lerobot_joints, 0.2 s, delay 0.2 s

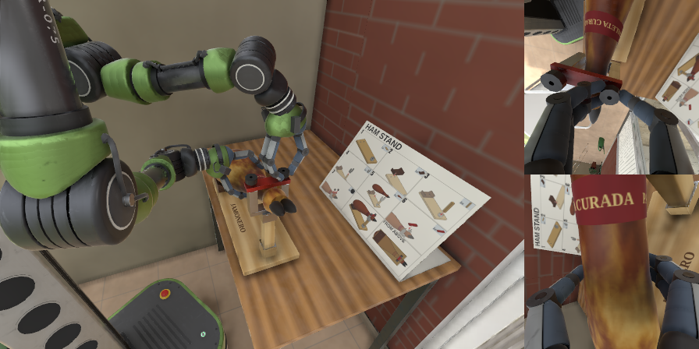R joints -44 -21 88 -97 -72 -86, 409 -203 192, 58 -53 -62, -70 7 -72, 78, tips 0 -43 145, 12 49 146, -12 55 146. L joints -63 30 72 -17 -68 -136, 368 -337 306, -13 -12 -98, 91 -41 -7, 16, tips 0 17 143, 12 -17 146, -12 -16 145. Torso joints 825. Base. Camera -18 -585 646, 62 50 -61, 63 -78 0
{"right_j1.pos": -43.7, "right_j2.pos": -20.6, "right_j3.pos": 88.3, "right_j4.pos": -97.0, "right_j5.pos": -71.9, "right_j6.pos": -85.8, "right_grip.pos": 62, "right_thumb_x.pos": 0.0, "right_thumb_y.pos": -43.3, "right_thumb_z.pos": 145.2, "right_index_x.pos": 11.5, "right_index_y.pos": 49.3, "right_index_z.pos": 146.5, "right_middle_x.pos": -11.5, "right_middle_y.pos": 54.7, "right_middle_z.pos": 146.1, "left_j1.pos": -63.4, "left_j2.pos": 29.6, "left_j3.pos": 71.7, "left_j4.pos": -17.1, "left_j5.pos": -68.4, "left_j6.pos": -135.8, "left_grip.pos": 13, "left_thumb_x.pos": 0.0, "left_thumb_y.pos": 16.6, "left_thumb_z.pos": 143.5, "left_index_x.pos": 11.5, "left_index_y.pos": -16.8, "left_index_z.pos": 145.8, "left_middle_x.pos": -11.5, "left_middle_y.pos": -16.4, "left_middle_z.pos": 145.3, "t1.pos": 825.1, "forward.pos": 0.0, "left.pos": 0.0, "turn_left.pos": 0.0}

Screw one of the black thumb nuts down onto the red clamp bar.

{"right_j1.pos": -44.3, "right_j2.pos": -20.9, "right_j3.pos": 89.2, "right_j4.pos": -96.6, "right_j5.pos": -72.5, "right_j6.pos": -86.5, "right_grip.pos": 51, "right_thumb_x.pos": 0.0, "right_thumb_y.pos": -14.4, "right_thumb_z.pos": 139.1, "right_index_x.pos": 11.5, "right_index_y.pos": 18.7, "right_index_z.pos": 142.7, "right_middle_x.pos": -11.5, "right_middle_y.pos": 20.7, "right_middle_z.pos": 143.3, "left_j1.pos": -62.9, "left_j2.pos": 29.1, "left_j3.pos": 72.4, "left_j4.pos": -14.7, "left_j5.pos": -66.5, "left_j6.pos": -140.1, "left_grip.pos": 14, "left_thumb_x.pos": 0.0, "left_thumb_y.pos": 18.6, "left_thumb_z.pos": 143.9, "left_index_x.pos": 11.5, "left_index_y.pos": -18.5, "left_index_z.pos": 146.1, "left_middle_x.pos": -11.5, "left_middle_y.pos": -18.1, "left_middle_z.pos": 145.7, "t1.pos": 825.8, "forward.pos": 0.0, "left.pos": 0.0, "turn_left.pos": 0.0}
